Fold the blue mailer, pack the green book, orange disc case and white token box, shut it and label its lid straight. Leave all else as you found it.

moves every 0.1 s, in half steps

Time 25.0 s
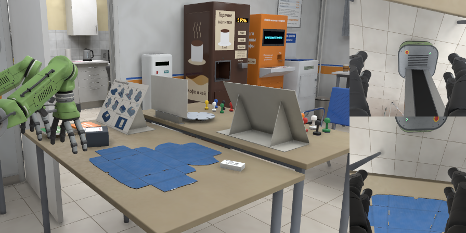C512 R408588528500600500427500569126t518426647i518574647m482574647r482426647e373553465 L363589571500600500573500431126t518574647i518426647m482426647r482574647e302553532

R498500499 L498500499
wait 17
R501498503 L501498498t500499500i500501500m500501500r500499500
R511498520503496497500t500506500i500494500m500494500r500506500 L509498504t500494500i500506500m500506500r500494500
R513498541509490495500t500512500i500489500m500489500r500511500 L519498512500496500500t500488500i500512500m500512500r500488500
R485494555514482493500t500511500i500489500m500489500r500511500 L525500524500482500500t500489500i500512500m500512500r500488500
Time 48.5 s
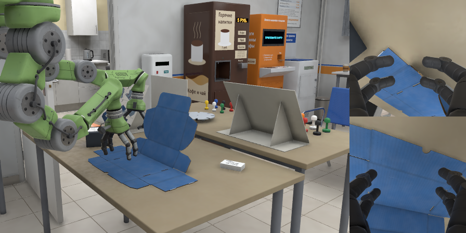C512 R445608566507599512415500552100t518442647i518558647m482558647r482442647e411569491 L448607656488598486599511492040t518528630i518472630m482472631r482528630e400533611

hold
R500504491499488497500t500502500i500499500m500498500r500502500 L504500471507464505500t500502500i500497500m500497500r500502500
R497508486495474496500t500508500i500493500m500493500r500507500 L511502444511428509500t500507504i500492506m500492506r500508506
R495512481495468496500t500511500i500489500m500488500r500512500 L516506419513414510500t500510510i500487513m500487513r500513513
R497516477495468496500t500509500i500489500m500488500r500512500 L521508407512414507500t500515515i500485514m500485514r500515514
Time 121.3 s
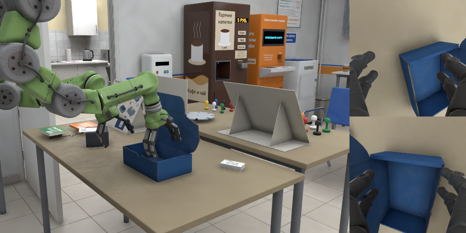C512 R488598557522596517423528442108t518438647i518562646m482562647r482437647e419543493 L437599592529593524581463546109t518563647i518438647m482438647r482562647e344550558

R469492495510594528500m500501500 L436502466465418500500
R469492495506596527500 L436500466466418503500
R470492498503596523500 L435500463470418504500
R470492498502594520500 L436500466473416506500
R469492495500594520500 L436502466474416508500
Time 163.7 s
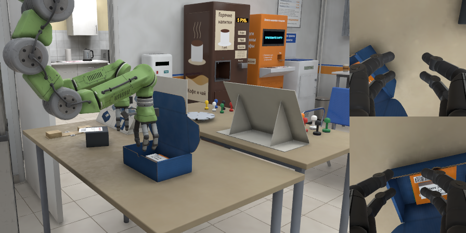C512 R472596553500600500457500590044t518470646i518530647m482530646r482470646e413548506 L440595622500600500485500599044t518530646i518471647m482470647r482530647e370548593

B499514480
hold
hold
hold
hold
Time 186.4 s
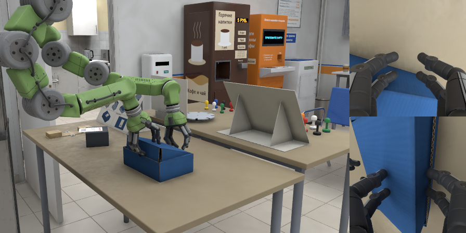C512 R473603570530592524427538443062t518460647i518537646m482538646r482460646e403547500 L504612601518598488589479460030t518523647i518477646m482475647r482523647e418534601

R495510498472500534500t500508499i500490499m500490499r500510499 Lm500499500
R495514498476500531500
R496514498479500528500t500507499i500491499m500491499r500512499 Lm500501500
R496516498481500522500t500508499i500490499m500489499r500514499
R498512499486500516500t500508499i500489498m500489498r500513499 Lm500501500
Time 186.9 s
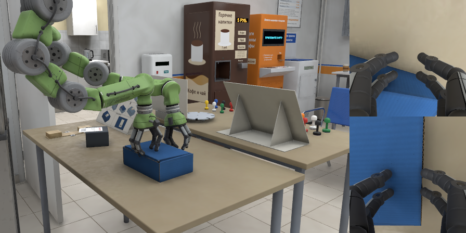C512 R471606569503600503422504438045t518467646i518529645m482530646r482467645e416544514 L504613601518598488589479460030t518523647i518477646m482475647r482523647e418534600

R498512499492500509500t500501500i500501500m500499500r500504500 Lm500501500
R497514497t500498501i500506501m500505501r500498501 Lm500501500
Rt500493502i500512502m500512502r500490502 Lm500502499
R495506496t500489502i500512502m500512501r500487502 L498494499500496500500
R495488496t500488502i500513502m500512501r500485502 L500470504499478506500
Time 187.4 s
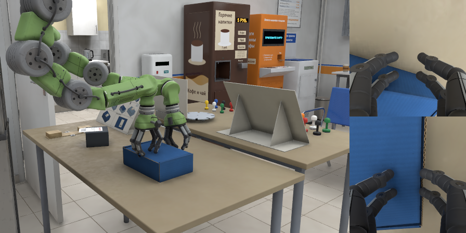C512 R471607569498600498422497438041t518471646i518527645m482528646r482473645e418543516 L504613601518598488589479460030t518523647i518477646m482477646r482523647e418534600

R493466495t500488501i500512501m500512501r500486501 L499442513501462513500t500497500i500502500m500502500r500497500
R497450497t500496500i500503500m500504500r500494500 L472428529502454516500t500495500i500504500m500504500r500495500
R495450498t500502500i500499500m500499500r500501500 L440430543502452516500i500504500r500495500
R495468498t500504500m500498500r500504500 L414444552504452517500t500495500i500504500m500504500r500495500
L407456553504452515500t500495500i500504500m500504500r500495500
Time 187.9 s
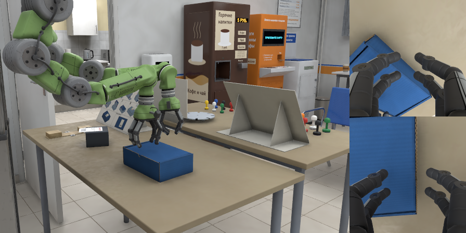C512 R470597568497600498422496438060t518461647i518538647m482538647r482461647e417540515 L493596610509599495600491501021t518518647i518481646m482481646r482518647e411533602

R497498501 L422470544506450516500i500504500
L446482533506454516500t500499500i500501500m500500501r500499500
L472492518504472511500t500494498i500509497m500508498r500491497
Lt501500500i500502500m500501500r500499500
Lt500497499i500504499m500505498r500495498
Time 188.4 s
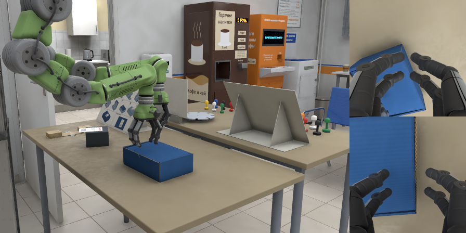C512 R470597568497600498422496438059t518463647i518537647m482537647r482463647e417540515 L481592618501600500595499531007t518511646i518488645m482487646r482511645e404533603

Lt500503501i500498501m500499501r500503501
hold
Li500498501
R508498492501504498500t500506500i500494500m500494500r500506500 L490498489501502487500t500507501i500493501m500494501r500508501e466510492
R525496478501510498500t500511500i500488500m500489500r500511500 L475496472503508462500t500506500m500494500e403538477
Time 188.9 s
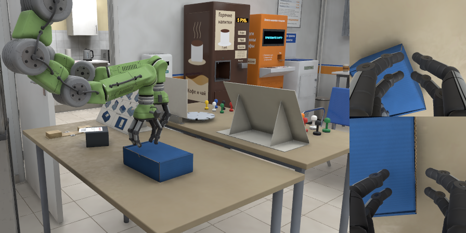C512 R470597568497600498421496438058t518463647i518537647m482537647r482463647e417540515 L480591617502600500595498531012t518514646i518486646m482486646r482513646e402534602

R540492463501514498500t500513500i500487500m500488500r500512500 L460494452506512446500
R552490451501516498500t500513500i500487500m500488500r500512500 L446490435507514440500
R563490445502516496500t500513500i500487500m500488500r500513500 L440486423508514436500
R568492445502516496500t500506500i500494500m500488500r500511500e527488499 L440488422510512437500
R563492451501516498500t500506500i500493500m500494500r500506500 L442488422512510438500
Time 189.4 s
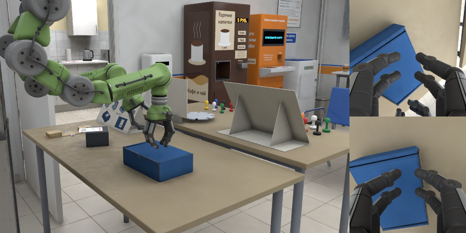C512 R486595555498600500413499451019t518483647i518518647m482519647r482482647e422539514 L468588600556583504581445517024t518520646i518480647m482480646r482520647e357545595

R548494460499516497500t500502499i500497499m500499499r500502499 L444490423512510438500
R531494474500512496500t500507498i500490497m500494497r500507497 L448490434511510439500
Rt500501500i500498500m500498500r500502500 L461494450511510444500
R501498498 L471498461512508448500
R498500499500500500500i500503501 L483498473506508466500
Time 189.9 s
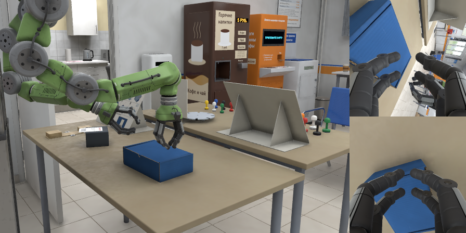C512 R494594549500600500409500459010t518487646i518512647m482514646r482487646e425538514 L457585585590543507543410504024t518520646i518480647m482480646r482520647e331544609

L493498486
hold
L499500497501500498500
Re500498500 Le499510502
hold
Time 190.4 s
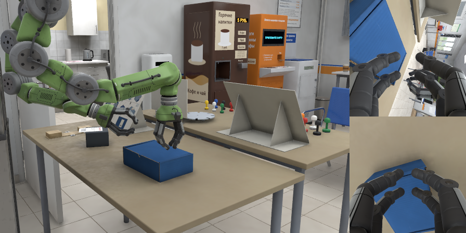C512 R494594549500600500409500459012t518486647i518514647m482514647r482486647e425538514 L457585583593537505537407502024t518520646i518480647m482480646r482520647e330545612

R498498499
hold
B498503501
B495510503
B490520506
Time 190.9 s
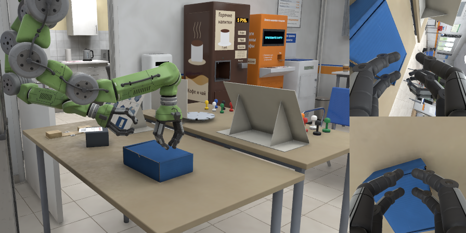C512 R493594549500600500409500459012t518486647i518514647m482514647r482486647e424538516 L456585584593538505537407502024t518520646i518480647m482480646r482520647e328546613

B485528509
L490498507 B481536511
B478543513
B475549515
B472553517
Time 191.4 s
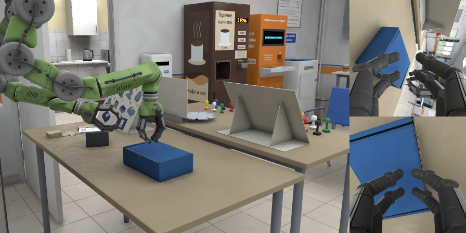C512 R473594570500600500411500454012t518486647i518514647m482514647r482486647e406538532 L434585603592537509537407504024t518520646i518480647m482480646r482520647e307546625

B470556518
B469558518
B468559518
B468559519
B469558519
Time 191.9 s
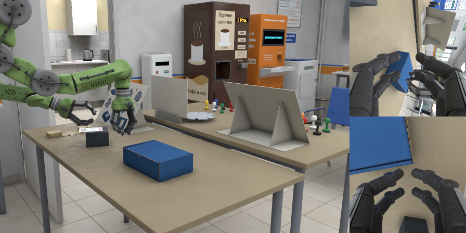C512 R442594599500600500414500448012t518486647i518514647m482514647r482486647e378538557 L401585629591537516537407506024t518520646i518480647m482480646r482520647e272546642

B471555517
B473551516
B476546515
B480540513
B483533510
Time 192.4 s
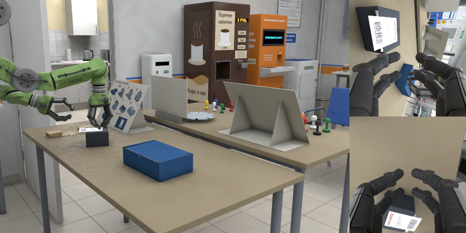C512 R413594622500600500418500443012t518486647i518514647m482514647r482486647e353538576 L371585650590537521536407509024t518520646i518480647m482480646r482520647e242546655

B487525507
B491517505
B496508503
hold
hold
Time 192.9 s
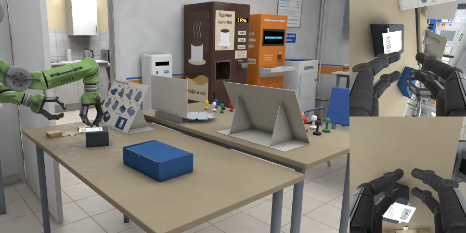C512 R405594629500600500419500442012t518486647i518514647m482514647r482486647e345538581 L362585655590537523536407509024t518520646i518480647m482480646r482520647e233546658

L509520500 B500500500
L509540504
L509556508
L512568507
L518574508
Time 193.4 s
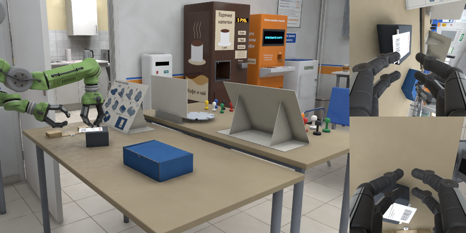C512 R405594629500600500419500442012t518486647i518514647m482514647r482486647e345538581 L366597656590537523536407509024t518520646i518480647m482480646r482520647e237550655

L527570508
L544554510
L558536512
L553518512
L537506510
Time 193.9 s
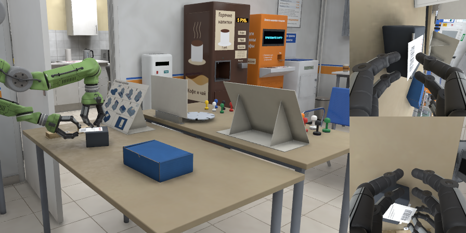C512 R406594628500600500419500442012t518486647i518514647m482514647r482486647e345538581 L378610659590537523536407509024t518520646i518480647m482480646r482520647e251556650

L518500504499500502500
hold
hold
L498498499t500498500i500503500m500502500r500497500
Lt500495500i500505500m500505500r500494500
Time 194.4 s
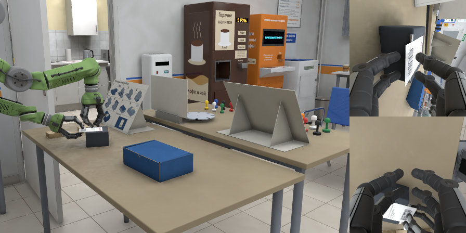C512 R405594628500600500419500442012t518486647i518514647m482514647r482486647e345538581 L381610660590538523537407509024t518520646i518480647m482480646r482520647e253556650

Li500505500
Lt500495500i500505500m500505500r500494500
Lt500495500i500505500m500505500r500494500
Lt500495500i500505500m500505500r500494500
Lt500495500i500506500m500505500r500494500
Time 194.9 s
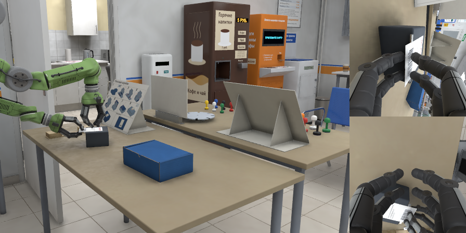C512 R406594628500600500419500442012t518486647i518514647m482514647r482486647e345538581 L381610660590538523537407510007t518511646i518488647m482488647r482511647e253556650

Lt500495500i500506500m500505500r500494500
Lt500495500i500506500m500505500r500495500
Lt500496500m500505500r500499499
Lt500498499i500504498m500503499r500495498
Lt500495497i500509495m500508496r500489495
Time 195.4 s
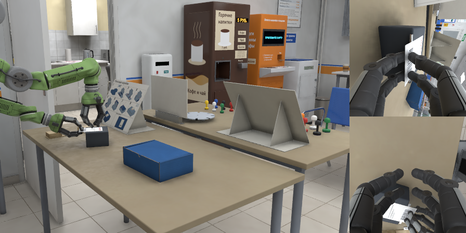C512 R406594628500600500419500442012t518486647i518514647m482514647r482486647e345538581 L381610660590538523537407509000t518507647i518493648m482492647r482508647e253556650

L498496499t500494496i500511494m500509495r500487494
L495482498i500510495r500489495
L488464497
L480448496i500508496
L481432494m500507497
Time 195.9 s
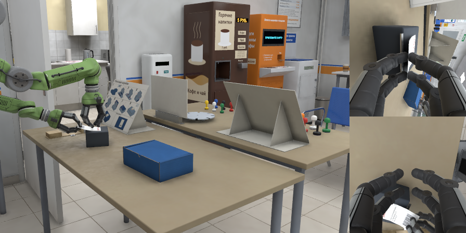C512 R406594628500600500419500442012t518486647i518514647m482514647r482486647e345538581 L379603660590538523537408510000t518507646i518494646m482494646r482506647e250554650

L483428495
L485434495
L490460498
hold
L500498500
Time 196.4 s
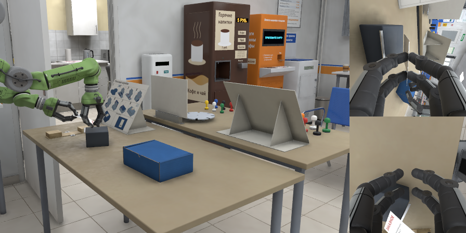C512 R405594628500600500419500442012t518486647i518514647m482514647r482486647e345538581 L376590659590538523537408510000t518507646i518494646m482494646r482506647e244550651

hold
R505500498 L499496497500496500500
R540506498500498500500 L500476496500478504500
R580514498500496500500 L502454496499458508500
R599518498500496500500 L503444497497448507500
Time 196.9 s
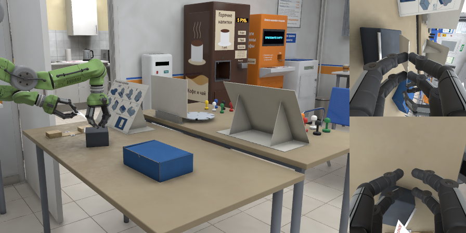C512 R414596628499600500420500441012t518486647i518514647m482514647r482486647e352537584 L375585659584541536538409516000t518507646i518494646m482494646r482506647e249551654

R597518497500496500500 L504448495498448504500
R561508496 L502468495499466502500
R519500497 L500486496
hold
hold
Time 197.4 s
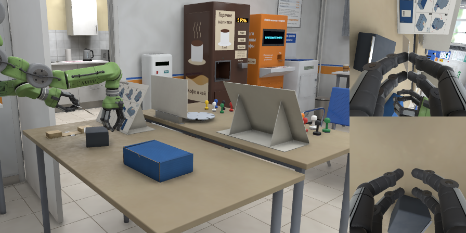C512 R428599628499600500421499439012t518486647i518514647m482514647r482486647e362535588 L377578659572543555534410526000t518507646i518494646m482494646r482506647e260552654

hold
hold
hold
R501500503 L502502501
R499500502
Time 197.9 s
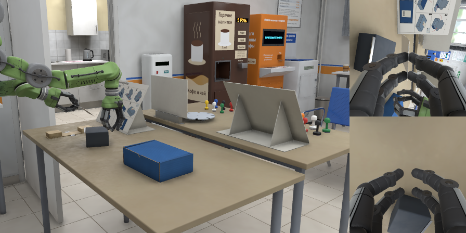C512 R428598628499600500421499439012t518486647i518514647m482514647r482486647e362535588 L376578659572543555534410526000t518507646i518494646m482494646r482506647e260552653

L496498500
hold
hold
B500499500
B501493500
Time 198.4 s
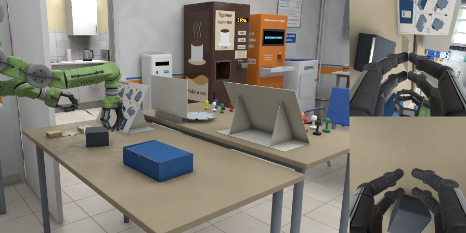C512 R428598628499600500421499439012t518486647i518514647m482514647r482486647e362535588 L376578659572543555534410526000t518507646i518494646m482494646r482506647e260552653

B503486501
B505478502
B506470502
B507463502
B509458502
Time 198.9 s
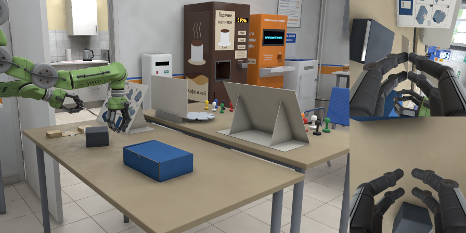C512 R438598620499600500421499439012t518486647i518514647m482514647r482486647e372535580 L385578651571543555534410526000t518507646i518494646m482494646r482506647e270552644

B510453502
B511448503
B512444503
B513441503
B513439503
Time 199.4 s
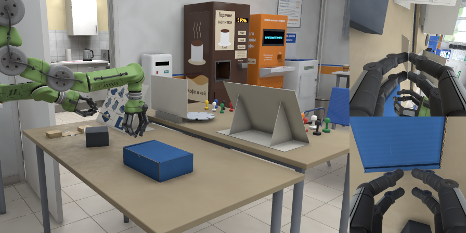C512 R459598602499600500422499438012t518486647i518514647m482514647r482486647e395535561 L407578632571543556534410526000t518507646i518494646m482494646r482506647e291552624

B513438504
Lt500494497i500507497 B513438504
B513438504
B513439503
B512442503
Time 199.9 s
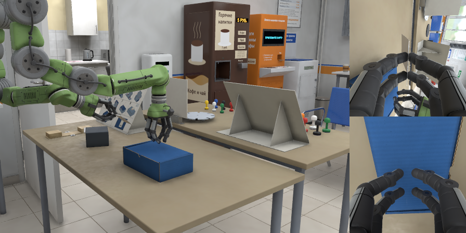C512 R485598580499600500422499437012t518486647i518514647m482514647r482486647e421535538 L432578609570543557533410527000t518506646i518494646m482494646r482506647e316552600

B511446503
B510450503
B510455502
R495496502 B509460502
B507467502
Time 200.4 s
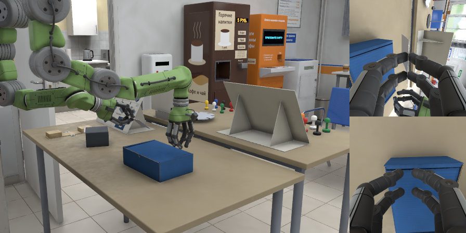C512 R504599565499600500423499436012t518486647i518514647m482514647r482486647e441535521 L451578594569543558533410527000t518506646i518494646m482494646r482506647e336552582

B505473502
B504480501
B503488501
hold
hold
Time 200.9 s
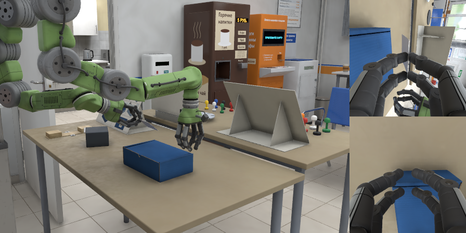C512 R513599558499600500423499436012t518486647i518514647m482514647r482486647e449535516 L460578586569543558533410527000t518506646i518494646m482494646r482506647e343552576

hold
hold
hold
hold
R501496487 L522512479
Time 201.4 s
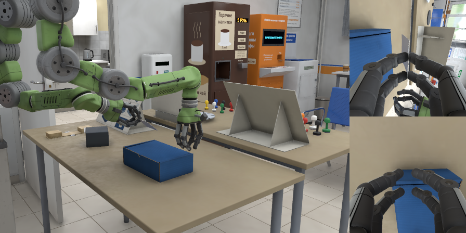C512 R513598558499600500423499436012t518486647i518514647m482514647r482486647e449535516 L459578587569543558533410527000t518506646i518494646m482494646r482506647e343552576

R501490483501502498500 L545526463
R501492487 L562538448
L572546440500502500500
L565538446
L545530461
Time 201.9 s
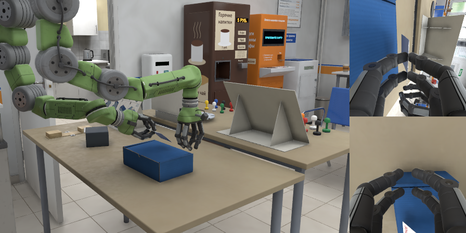C512 R513597556500600500423500436012t518486647i518514647m482514647r482486647e448535514 L476588574569542559533409527000t518506646i518494646m482494646r482506647e362554569

R496498500 L517530477
L495536487
L486536492
R494498504 L485534494
R482500521 L488528493
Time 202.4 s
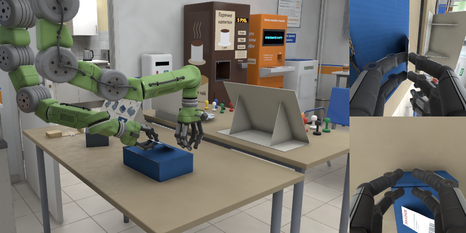C512 R513597556500600500423500436012t518486647i518514647m482514647r482486647e448535514 L477598570569542558533409527000t518506646i518494646m482494646r482506647e366555567

R465504541 L489522491
R448506560 L491514492
R435506574 L489510495
R431508579
R434514576
